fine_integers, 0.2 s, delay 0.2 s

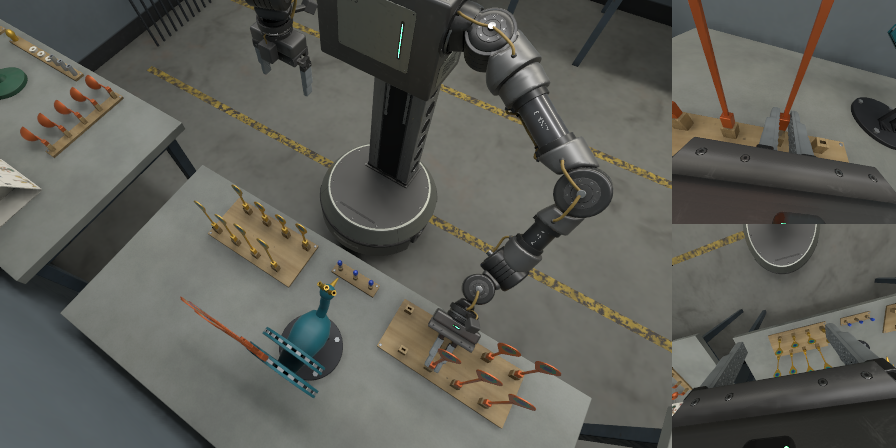R 381 -71 414, 0 0 -100, 0 100 0, 110. L 651 536 69, 93 4 -37, 4 -100 0, 13. Base. Camera 841 430 1031, -33 -28 -90, -59 81 -4
38068,-7078,41397,-7,-31408,8,11000,65146,53604,6861,-25870,-544,-17457,1348,0,0,0

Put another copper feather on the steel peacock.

38035,-7109,41378,-7,-31418,6,11000,65157,53622,8030,-25860,-540,-17483,847,0,0,-3
